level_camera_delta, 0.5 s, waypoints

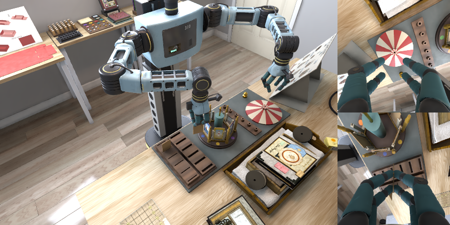R 78 680 610, 0 100 -1, 28 0 -96, 0, tips 19 -6 130, 19 6 130, -19 5 131, -19 -7 130. L 453 682 816, 0 100 0, -99 0 -17, 36, tips 19 26 131, 19 -26 131, -19 -26 131, -19 26 131. Base. Camera 870, -5 71 70, 100 7 0

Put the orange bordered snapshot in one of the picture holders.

R604474630500542499500t500511495i500483491m500481490r500517491 L501500500500500500499t500500500i500501500m500500500r500500500 B500500500
